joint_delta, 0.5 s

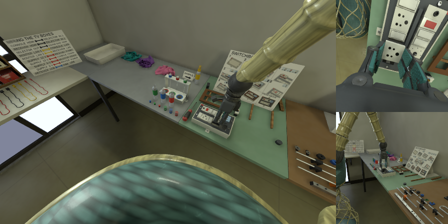R joints 152 -2 10 127 -8 -27 121, 567 -138 97, -3 -1 -100, 97 -25 -3, 44. Torso joints 579. Base. Camera 123 23 602, 60 20 -77, 31 -95 0

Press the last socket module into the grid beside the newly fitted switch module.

R488496497503501521499490 B500500500
